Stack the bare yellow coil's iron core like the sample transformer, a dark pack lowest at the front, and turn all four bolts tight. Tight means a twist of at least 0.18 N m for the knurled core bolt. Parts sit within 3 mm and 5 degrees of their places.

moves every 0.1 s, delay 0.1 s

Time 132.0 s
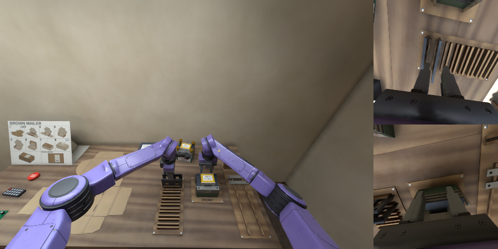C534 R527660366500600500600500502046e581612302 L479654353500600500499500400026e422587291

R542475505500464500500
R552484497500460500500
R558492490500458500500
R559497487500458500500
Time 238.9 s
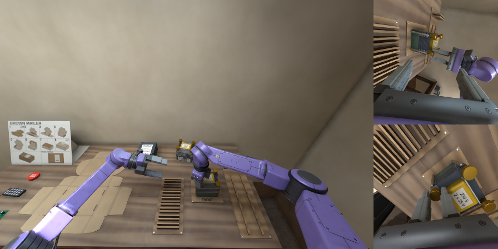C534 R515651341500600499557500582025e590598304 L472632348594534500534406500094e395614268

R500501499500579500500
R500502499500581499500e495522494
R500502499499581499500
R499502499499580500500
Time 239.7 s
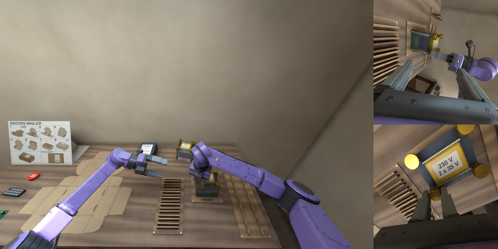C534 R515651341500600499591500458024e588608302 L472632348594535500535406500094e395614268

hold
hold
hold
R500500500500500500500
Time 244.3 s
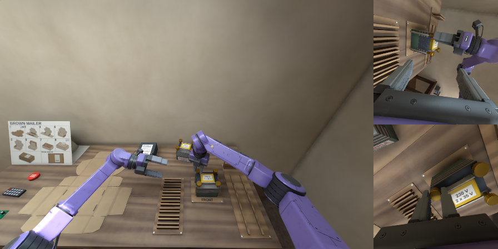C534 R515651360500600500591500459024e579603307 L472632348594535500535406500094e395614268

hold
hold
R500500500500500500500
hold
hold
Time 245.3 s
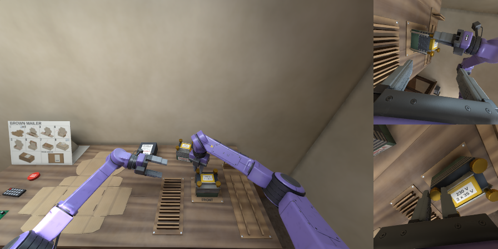C534 R515651360500600500589500454035e579604306 L472632348594534500534406500094e395614268

hold
R500498500
R500495500500501500500
R504490496500494500500
R513484489500480500500
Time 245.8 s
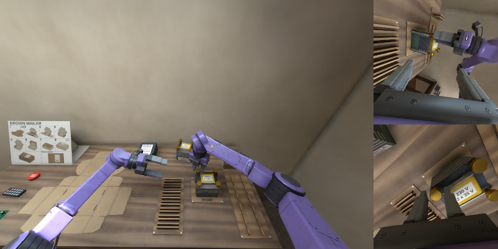C534 R515650360500600499589500454035e580603307 L472632348594534500534406500094e395614268

R524483480500464500500
R533487473500452501500
R538493469499445501500
R539497468499442501500
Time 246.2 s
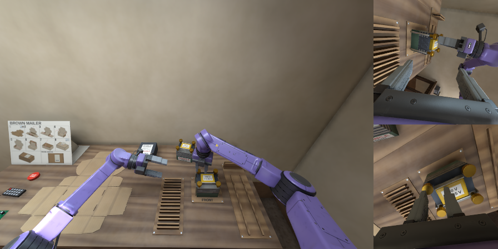C534 R520646355500600500598500479035e587600305 L472632348594534500534406500094e396614268

R540500467499441500500e545488476
R539502467499441500500e544489473
R535507470499447500500
R526513478499461500500
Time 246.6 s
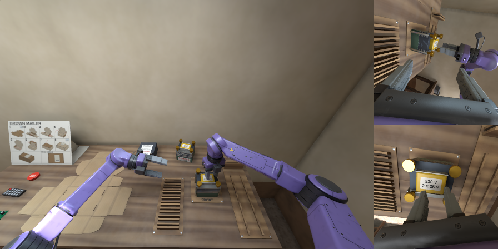C534 R532645346500600500593500538035e601596298 L472632348594534500534406500094e395614268

R517517486499475500500
R508517493
R503512497
R500507499
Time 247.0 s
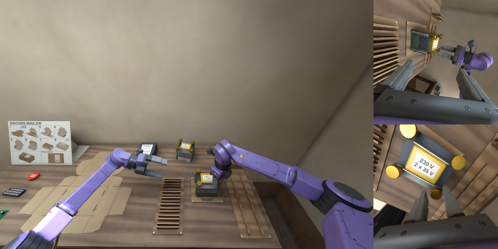C534 R539650341500600499574501567035e607595293 L472632348594534500534406500094e395614268

R500503499500500500465
hold
hold
hold
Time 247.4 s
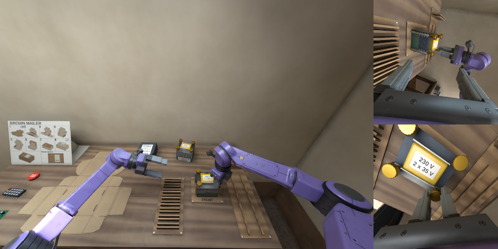C534 R539651341500600499573501568024e608596293 L472632348594535500535406500094e395614268

R500500499500510500500
R500500499500532500500
R500500499500554499500
R500501499500570499500e497515497
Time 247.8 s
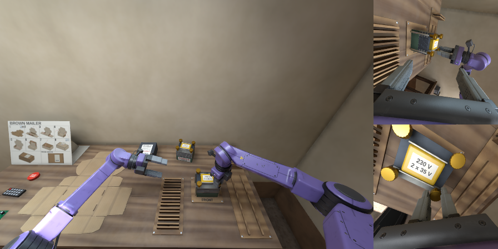C534 R539651341500600499582501557025e608596293 L472632348594534500534406500094e395614268

R499501500500577499500
R499501500500580500500
R499501500500570500500
R499501500500549500500
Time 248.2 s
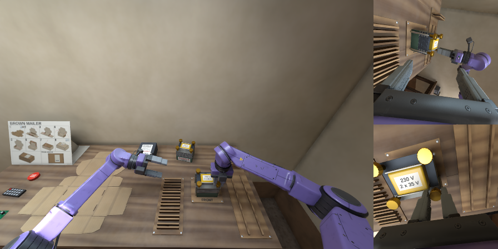C534 R539651341500600500599500485025e607600292 L472632348594535500535406500094e395614268

hold
R499501500500512500500
hold
hold
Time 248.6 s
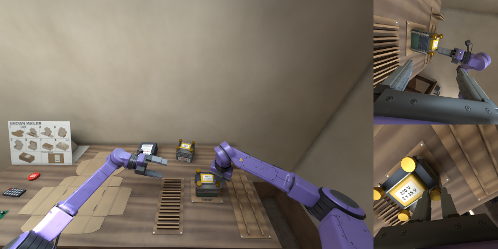C534 R539651341500600500589499454024e606602292 L472632348594535500535406500094e395614268

hold
hold
R500500500
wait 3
R500500500500500500511
hold
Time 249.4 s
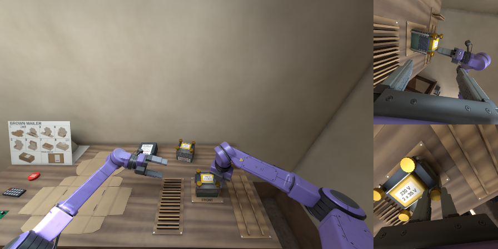C534 R539651340500600499588500453024e606602291 L472632348594534500534406500094e395614268

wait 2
R500499500
R499495500
R499491502500495500500
R499485510500479501500
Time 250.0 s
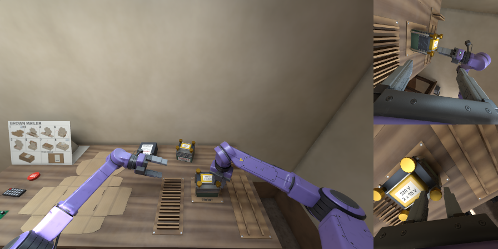C534 R539651341500600499588500453035e606602292 L472632348594534500534406500094e395614268

R500483518500461501500
R500486526500447501500
R501491529500439500500
R501496530500436500500e488486514
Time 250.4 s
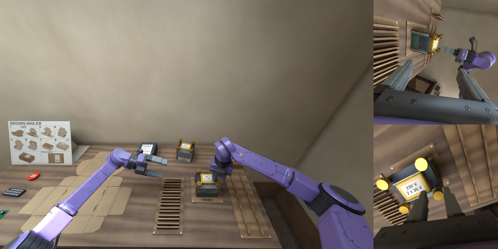C534 R539646346500600499599500488035e605597295 L472632348594534500534406500094e395614268

R501498531500435500500e486489514
R500501531500434501500
R500504529500439501500
R500511522501452501500
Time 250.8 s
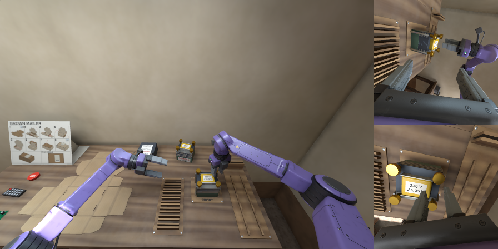C534 R539646353500600499590500545035e601594298 L472632348594535500535406500094e395614268

R500515515501468501500
R500516508501482500500
R501513503
hold
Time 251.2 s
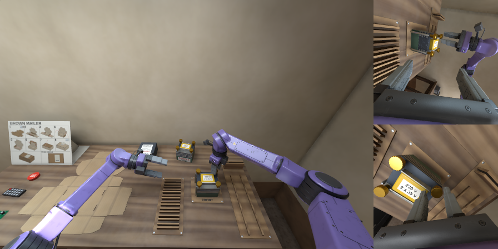C534 R539650359500600499562501578035e598594301 L472632348594534500534406500094e395614268

R500504500500499500465
hold
hold
hold
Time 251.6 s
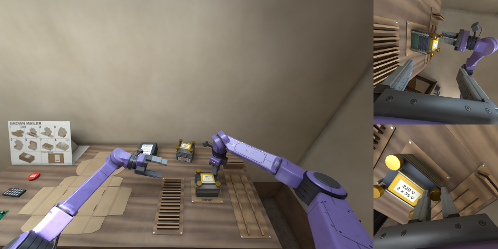C534 R539651360500600499561500579024e598594301 L472632348594534500534406500094e395614268

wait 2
R499500500500503500500
R499500500500510500500
R499500500500515500500
R500500500500514500500
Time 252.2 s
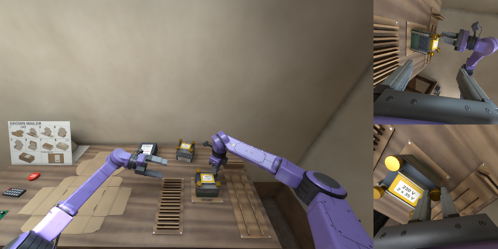C534 R539651360500600499564500577024e598594301 L472632348594535500535406500094e395614268

hold
hold
hold
hold
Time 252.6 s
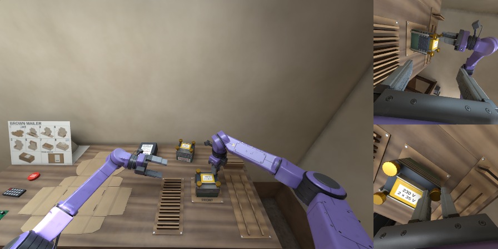C534 R539651360500600499571500571024e598594301 L472632348594534500534406500094e395614268

R500500499500512500500
R500500499500521500500
R500500499500522500500
R499500500500515500511
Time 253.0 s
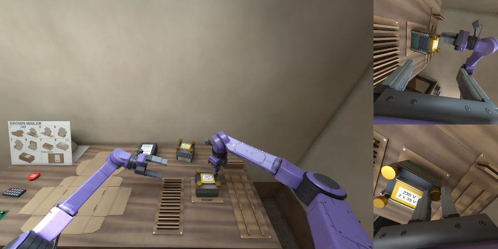C534 R539651360500600499578500562024e598595300 L472632348594534500534406500094e395614268

hold
R499500500
R500500500
hold
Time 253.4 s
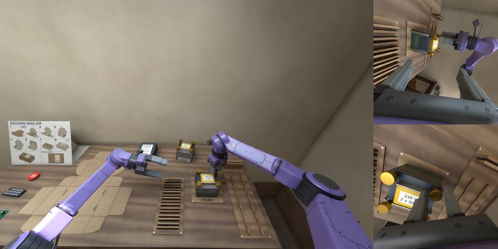C534 R539651359500600499584500555035e598595300 L472632348594534500534406500094e395614268

R501496500
R498491498
R487484489
R473481479
R459485468e491502505
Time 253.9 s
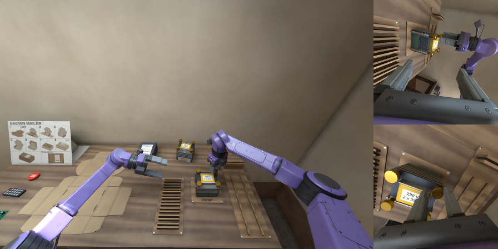C534 R537649358500600499584500555035e598594300 L472632348594535500535406500094e395614268

R450491461e486506507
R446498457e481511508
R448504458
R460511468
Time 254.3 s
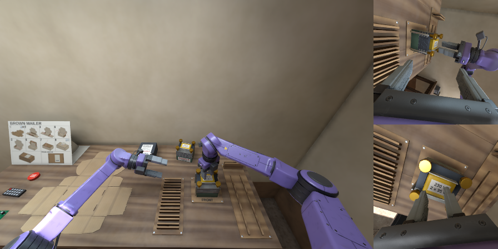C534 R521646346500600500584500555035e593596303 L472632348594534500534406500094e395614268

R475516480
R488516490
R496513496
hold
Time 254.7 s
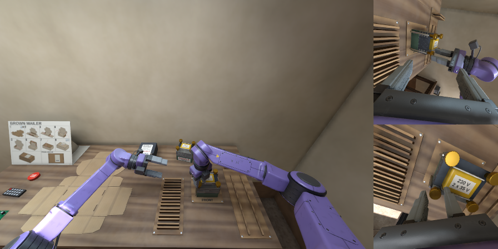C534 R515650341500600499584500555035e590599304 L472632348594534500534406500094e396614268

hold
hold
hold
R500500500500500500465
hold
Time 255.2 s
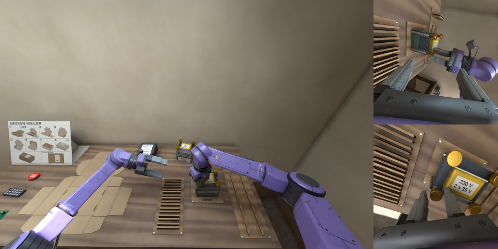C534 R515652341500600499584500555035e590600304 L472632348594534500534406500094e395614268

hold
hold
hold
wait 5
R500500500500509500500
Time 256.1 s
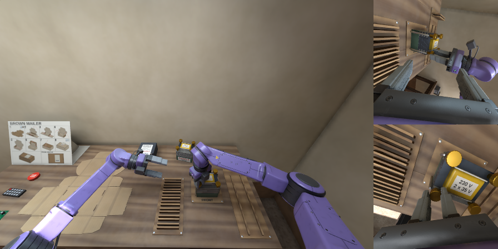C534 R515652341500600499584500555024e590599304 L472632348594534500534406500094e395614268

R500500500500525500500
R500500500500532500500
R500500500500527500500
R500500500500516500500
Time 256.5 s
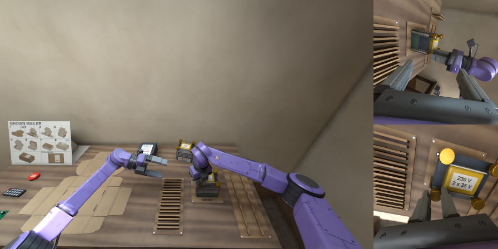C534 R515652341500600499593500536025e590600303 L472632348594534500534406500094e395614268

R500500499
hold
hold
hold
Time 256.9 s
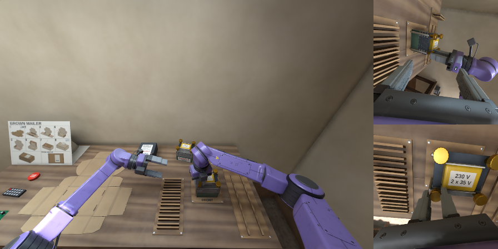C534 R515652341500600500596500528024e590601303 L472632348594534500534406500094e395614268

R500500499500501500511
hold
hold
hold
R500498500
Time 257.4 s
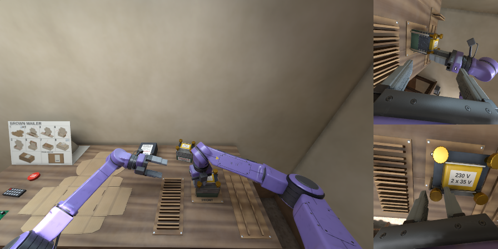C534 R515652341500600500596500527035e590601303 L472632348594534500534406500094e395614268

R500494500
R500488508
R500482523
R500484541
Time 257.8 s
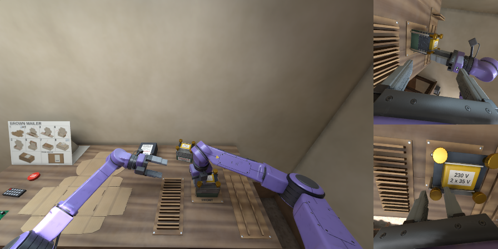C534 R515649342500600500596500527035e589600304 L472632348594534500534406500094e395614268

R500490556e474490514
R500501554
R500511539
R500515522
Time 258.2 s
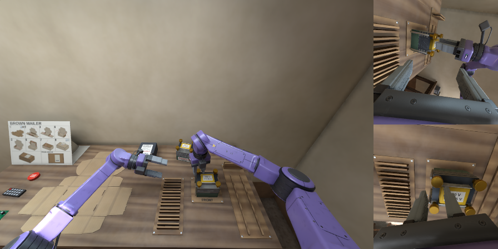C534 R515647356500600499596500527035e584597307 L472632348594534500534406500094e395614268

R501514509
R501510503
R501506501
R500503500500500500500
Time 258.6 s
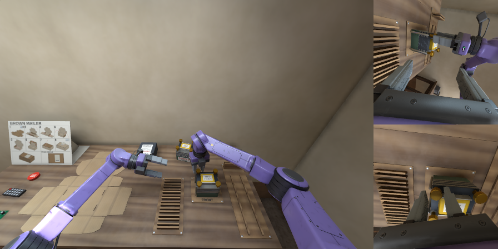C534 R515651360500600499596500527035e581599308 L472632348594535500535406500094e395614268

hold
hold
R500500500500500500465
hold
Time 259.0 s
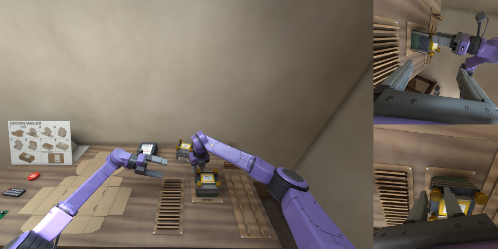C534 R515651360500600499596500527025e581599308 L472632348594534500534406500094e395614268

hold
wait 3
R499500500500504500500
R499500500500511500500
R499500500500515500500
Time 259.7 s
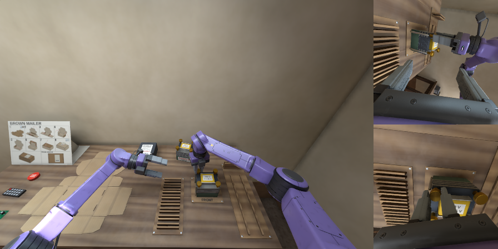C534 R515651360500600499597500525024e580599308 L472632348594535500535406500094e395614268

R499500499500513500500
R500500499
hold
hold
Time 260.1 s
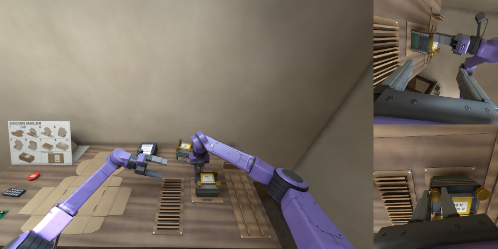C534 R515651360500600500599500514024e580599307 L472632348594534500534406500094e395614268

hold
R499500499500500500511
hold
hold
hold
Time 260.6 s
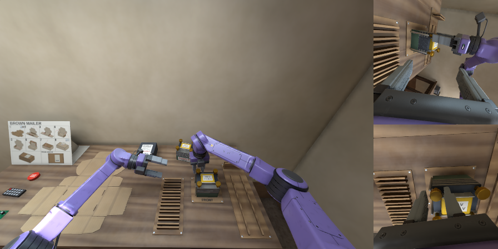C534 R515651360500600499599500514035e580599307 L472632348594534500534406500094e395614268

R500499500
R501495500
R503491498
R513485489
R526482479
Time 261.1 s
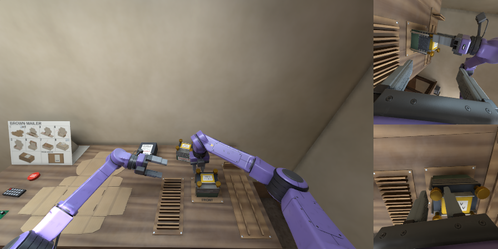C534 R515650359500600500599500514035e582598307 L472632348594534500534406500094e395614268

R540485468
R550491460
R554498456e559500465
R553503456499500500500e555501462
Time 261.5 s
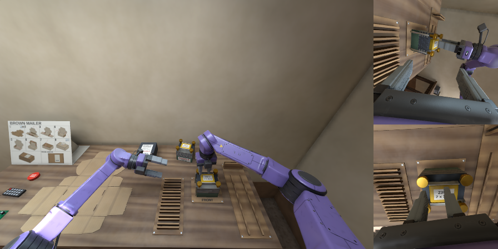C534 R526646351500600500599500514035e597597301 L472632348594534500534406500094e395614268

R540510466
R526516479
R512517490
R505514496
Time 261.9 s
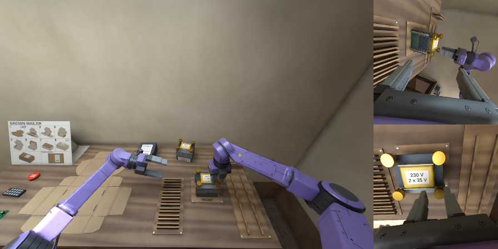C534 R537648342500600500599500514035e606598294 L472632348594534500534406500094e395614268

hold
hold
hold
R500500500
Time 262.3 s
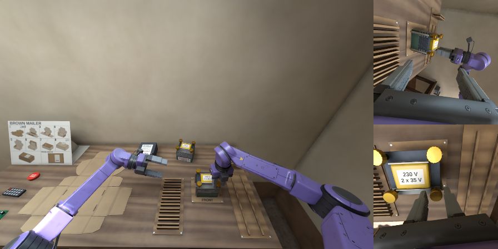C534 R539651340500600499599500514035e607599292 L472632348594534500534406500094e395614268

R500500500500500500465
hold
hold
R499500500
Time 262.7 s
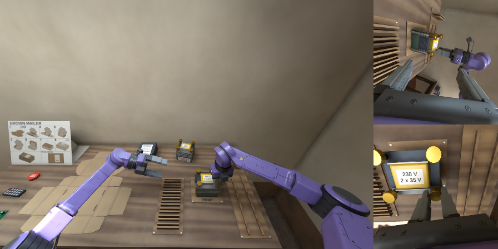C534 R539651340500600499599500514024e607599292 L472632348594534500534406500094e395614268

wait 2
R499500500500505500500
R499500500500512500500
R499500500500515500500
R500500500500513500500
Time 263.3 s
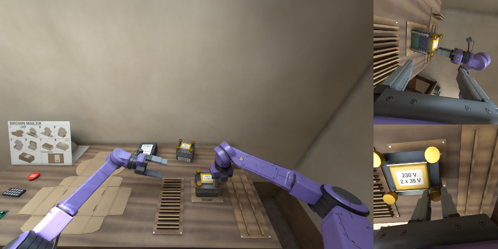C534 R539651341500600499600500507025e607599292 L472632348594535500535406500094e395614268

hold
hold
hold
hold
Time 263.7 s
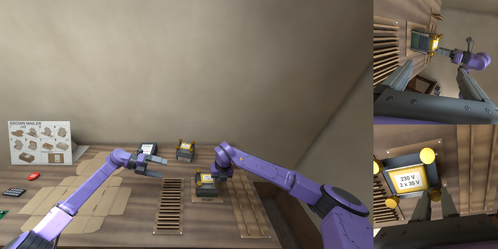C534 R539651341500600499600500500024e607599292 L472632348594534500534406500094e395614268

R499500499500501500511
hold
hold
R500500500
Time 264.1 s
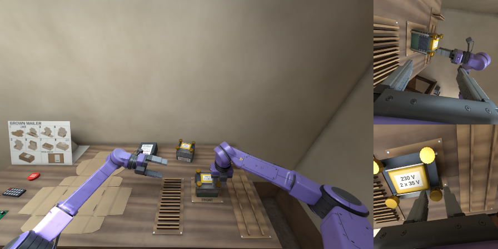C534 R539651341500600499600500500035e607599292 L472632348594534500534406500094e395614268

R500499500
R500496500
R498491502
R487485510
R474482521
R460484533
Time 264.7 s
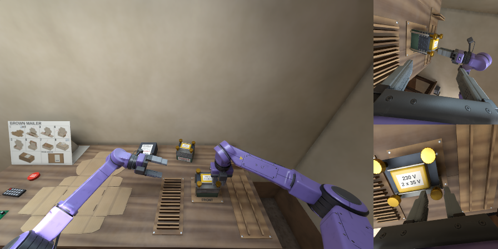C534 R537649342500600499600500499035e604598295 L472632348594535500535406500094e395614268

R451490540
R446497543
R447503542e438503529
R459510532
